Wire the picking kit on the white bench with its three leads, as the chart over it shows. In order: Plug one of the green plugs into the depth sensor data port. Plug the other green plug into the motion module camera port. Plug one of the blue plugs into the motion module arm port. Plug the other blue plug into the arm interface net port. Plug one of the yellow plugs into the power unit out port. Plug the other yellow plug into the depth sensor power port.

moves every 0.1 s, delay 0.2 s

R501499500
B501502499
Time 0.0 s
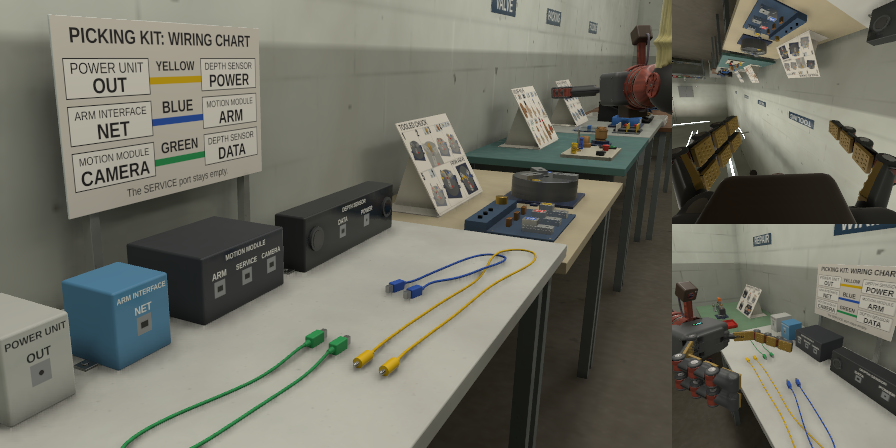C514 R617513548495506600400508494132e632405476

B504507497
B509515494
B515523491
B519530489
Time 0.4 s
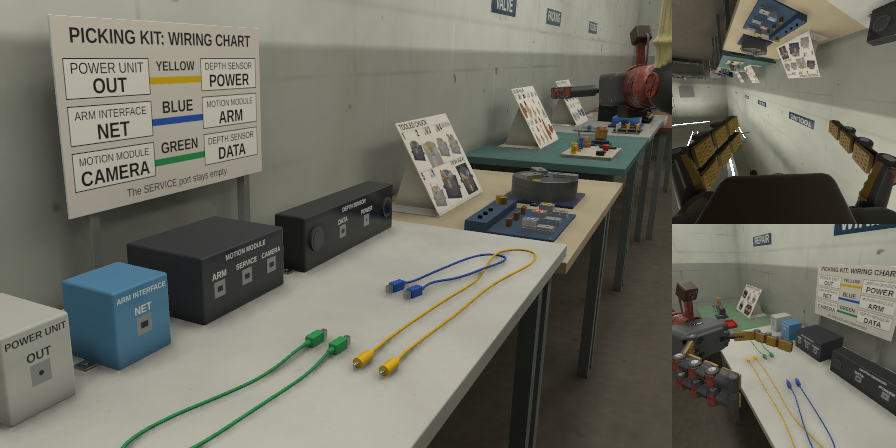C514 R616513547495507600400508495132e631405475

R499498497 B523537486
B528544483
B532549481
B534554480
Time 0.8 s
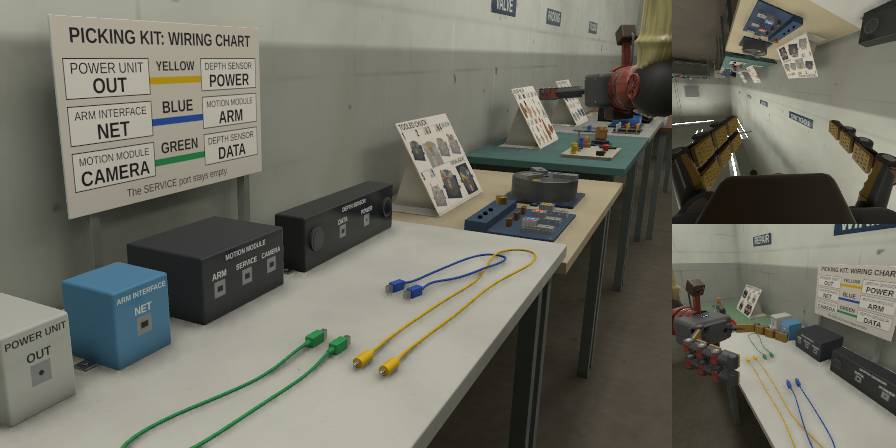C514 R608513539499506600400508498132e622405468

B537558478
B539561476
B541562475
B541564475
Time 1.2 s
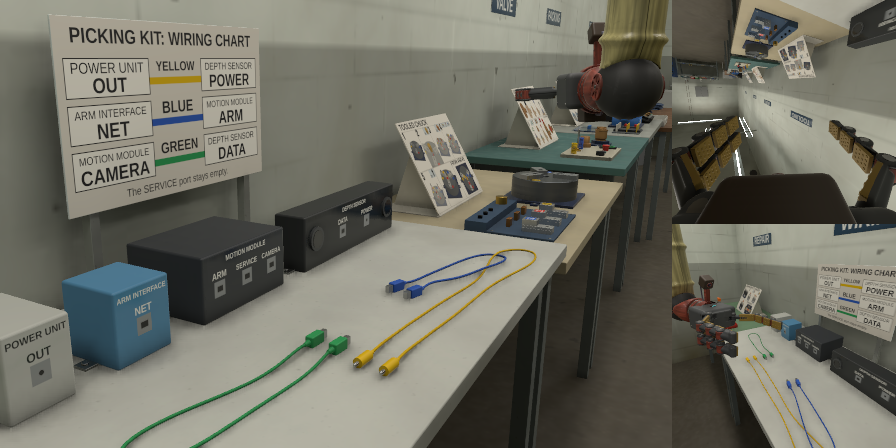C514 R594513527504507600400508504132e605405455

B541564476
B540563476
B540561476
B538558477
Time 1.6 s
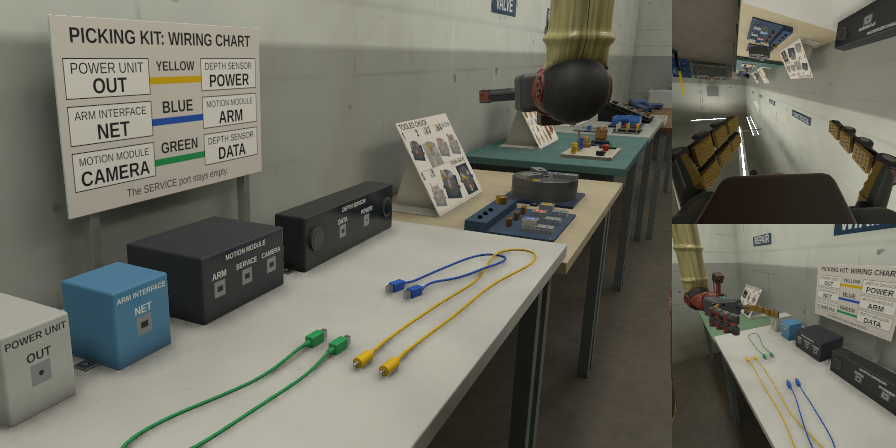C514 R577513513511506599401508511132e583405442

B535554479
B531550481
B528544483
B524538486
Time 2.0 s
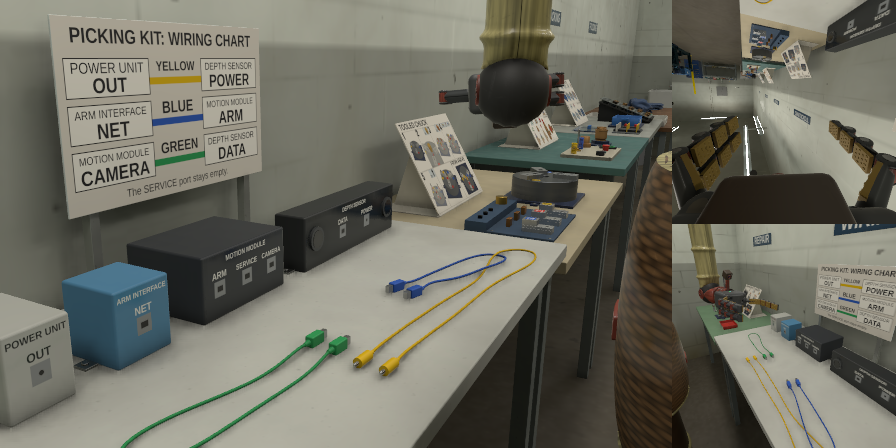C514 R560513503518506598402508517132e562405430

B520531488
B515524491
B510516494
B505508497
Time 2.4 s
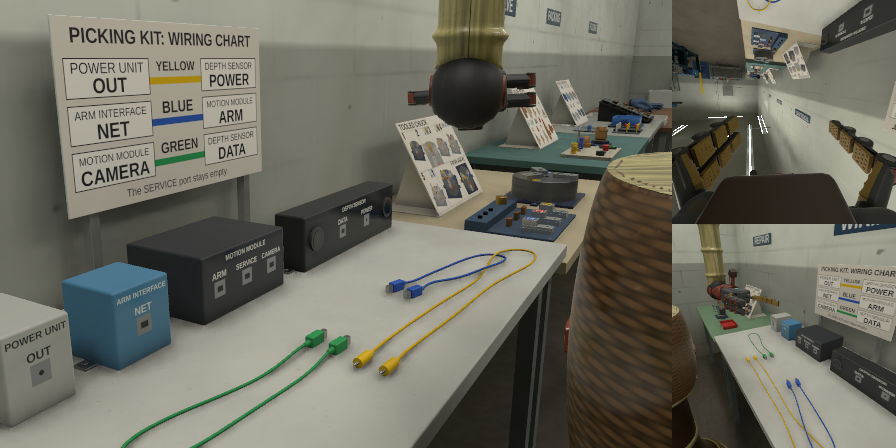C514 R549513496522506597403508521132e545405423

hold
hold
hold
hold
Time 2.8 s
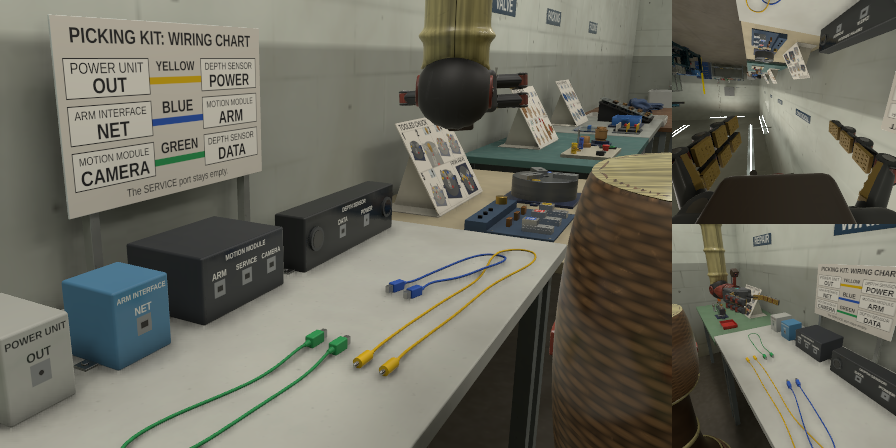C514 R549513495522507597403508522132e544405422

R496500497500500505460
R492502494499501512460
R487506490498502520460
R483509487497503526500
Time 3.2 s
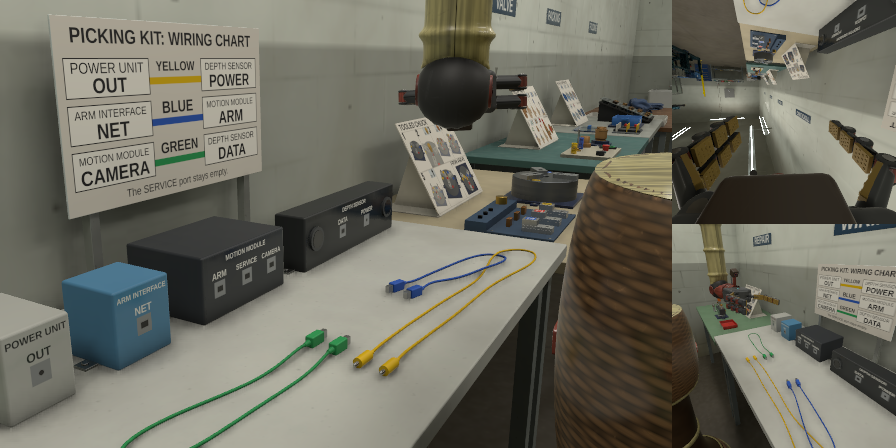C514 R547514494522508597402501522131e543404420

R481512486497505529460
R480513486496506529460
R480515486496506529460
R481515486496507529460
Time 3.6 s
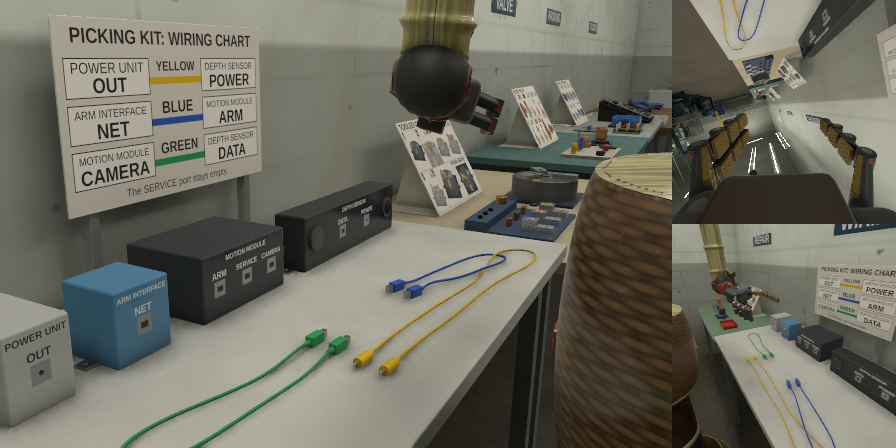C514 R540518489523518596409470527107e543403415

R482516486496508529460
R482517486496509529460
R482518486496510529460
R482518487496511528463
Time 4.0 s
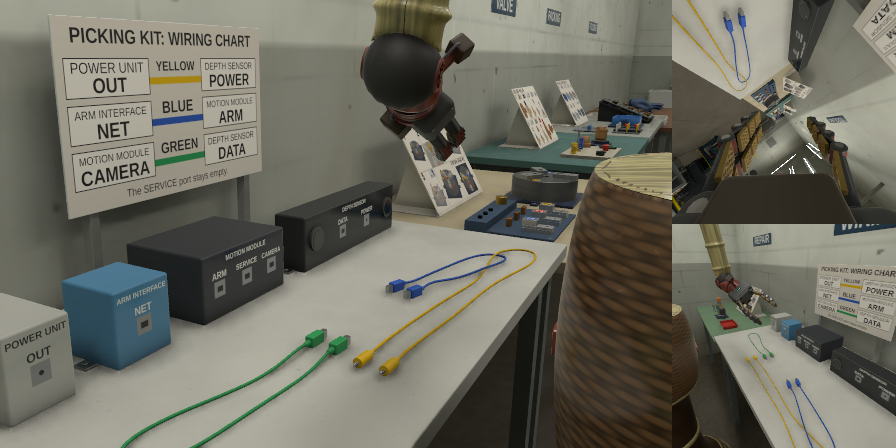C514 R532525483522532592431438538070e543402410

R482519487496512528500
R483519487496513527500
R483519487496513527500
R483520487496514527500
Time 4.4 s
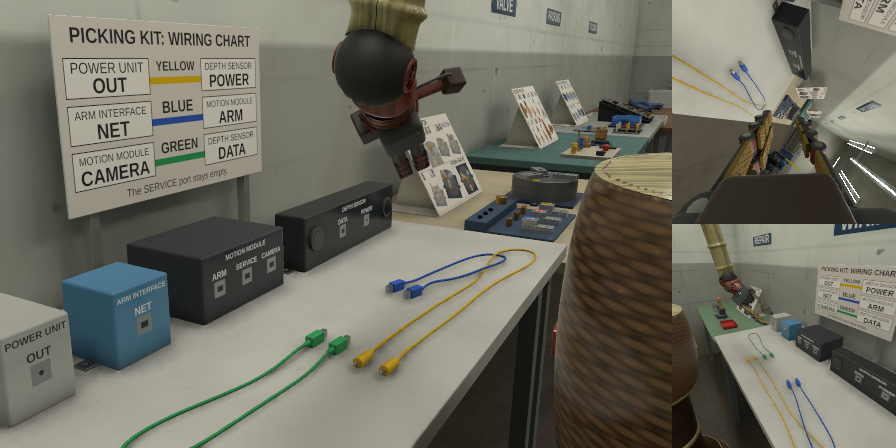C514 R524533478521545587467419549033e543403407

R483520487496515526500
R484520488495516526500
R484520488495517525500
R484520489495518525500
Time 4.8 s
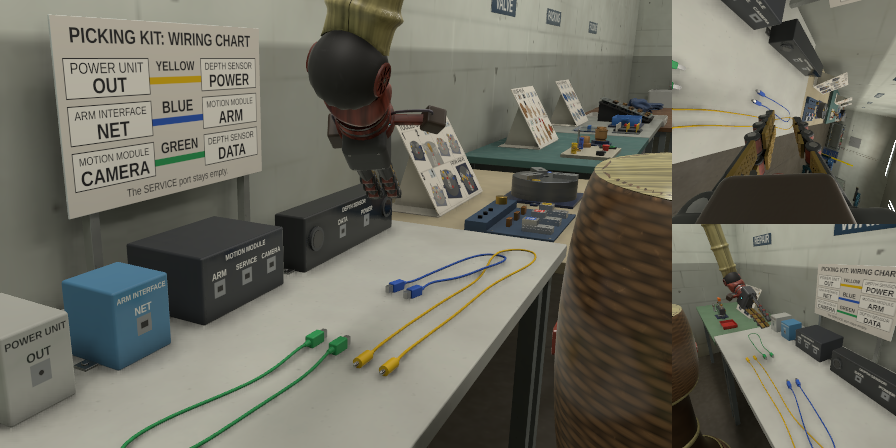C514 R516541472520556581508417555028e541405405

R485520488495518524500
R485521489495519523500
R485520489495520523500
R485521489495520522500
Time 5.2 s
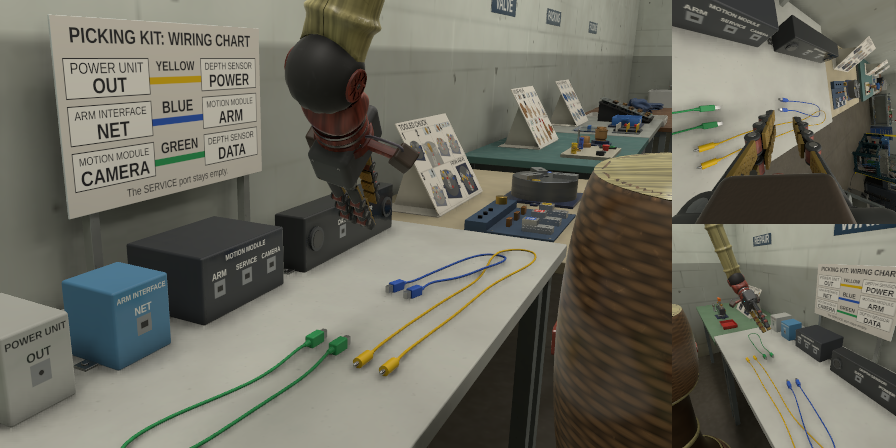C514 R508551467518568571553433551028e540409405

R486521490494521522500
R487521490494521521500
R487520491494522520500
R487520491494523519500
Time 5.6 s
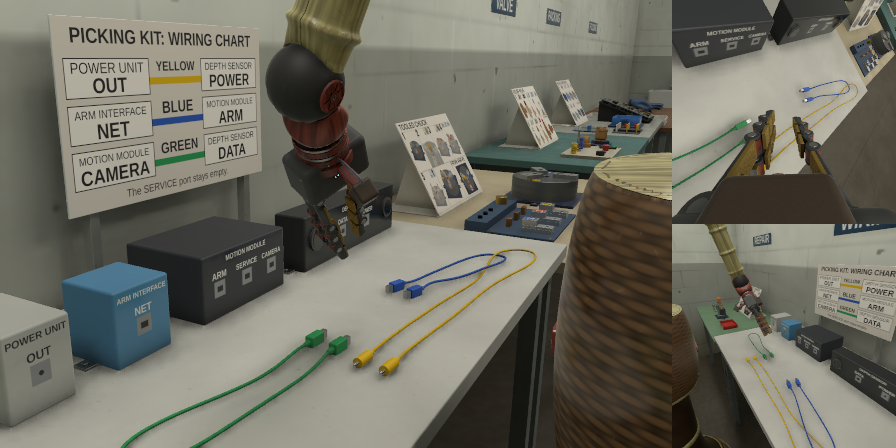C514 R502560463515578561583457534028e538414406

R488521492494524518500
R489521492494524518500
R490520493494524517500
R491519493493525516500
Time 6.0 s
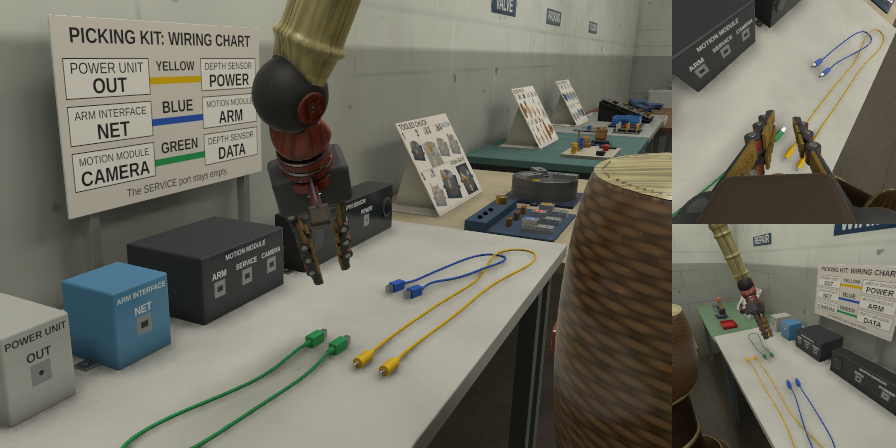C514 R497568459514585551597479510028e536417407

R492519495493526515500
R493519496493526515500
R495518498494525513500
R497515499494524512500
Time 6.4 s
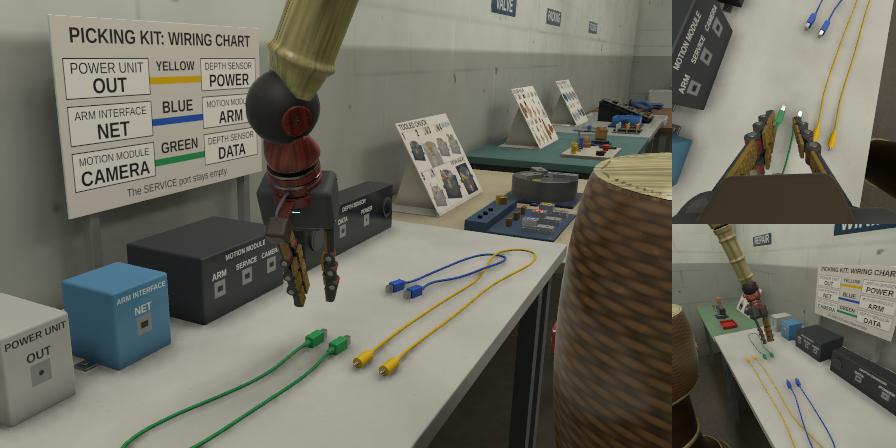C514 R493577457511591539597499475028e535422411

R498510500495518509500
R501506501496512506500
R501502501
hold
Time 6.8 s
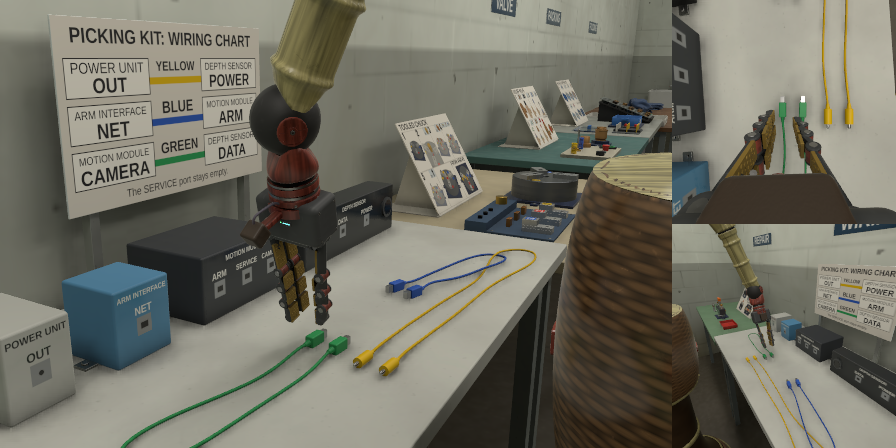C514 R491583457507595529584510446028e534426415

R501499500500500500500
hold
hold
hold
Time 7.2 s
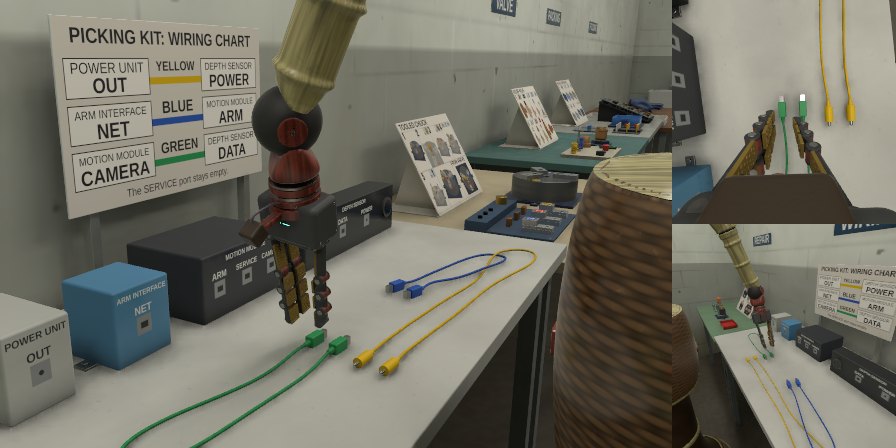C514 R491584457507596528583510445028e534426416

R502498500
R503497500
R503497500
hold
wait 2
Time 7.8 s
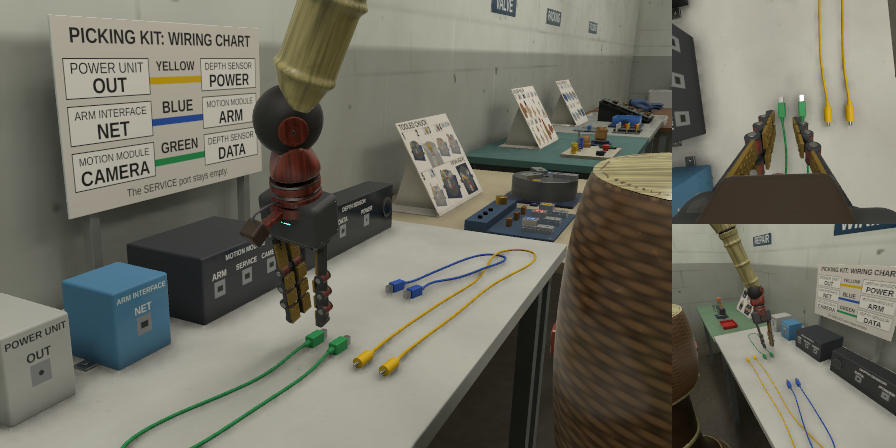C514 R491583457507596528583510445028e534426416

R501506504e493507505
R501514507501499501495e490513508
R502518508
R502517507501499501500
